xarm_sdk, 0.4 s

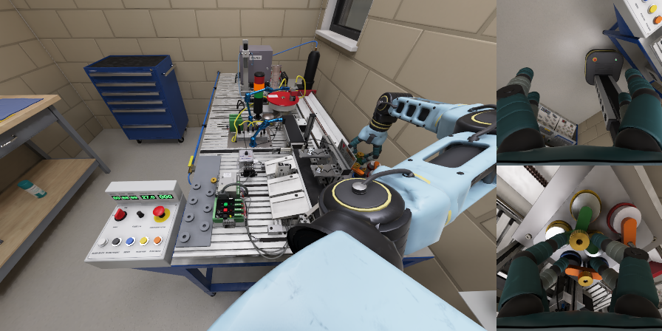R 130 -739 111, 0 0 -100, -100 -3 0, 30, tips 19 -23 131, 19 23 131, -19 23 131, -19 -23 131. L 379 300 304, 0 0 -100, 0 -100 0, 112, tips 19 66 131, 19 -66 131, -19 -66 131, -19 66 131. Base. Head -46 46. Camera 108 -59 571, 49 -50 -72, -72 -70 0
right.set_servo_cartesian([130.3, -739.0, 111.0, -179.9, -0.1, -88.1])
right.set_gripper_position(226)
right.move_thumb(18.8, -22.7, 131.3)
right.move_index(18.6, 23.2, 131.5)
right.move_middle(-18.6, 23.0, 131.0)
right.move_ring(-18.6, -23.2, 130.8)
left.set_servo_cartesian([378.8, 299.8, 304.5, -179.9, 0.1, 0.0])
left.set_gripper_position(850)
left.move_thumb(18.6, 66.1, 131.0)
left.move_index(18.6, -66.1, 131.0)
left.move_middle(-18.6, -66.1, 131.0)
left.move_ring(-18.6, 66.1, 131.0)
base.move(0.0, 0.0, 0.0)
head.move(-45.8, 45.8)

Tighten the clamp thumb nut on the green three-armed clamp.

right.set_servo_cartesian([114.2, -748.7, 110.5, -180.0, -0.1, -25.2])
right.move_thumb(18.8, -23.2, 131.3)
right.move_index(18.6, 23.7, 131.4)
right.move_middle(-18.6, 23.1, 131.0)
right.move_ring(-18.6, -23.3, 130.7)
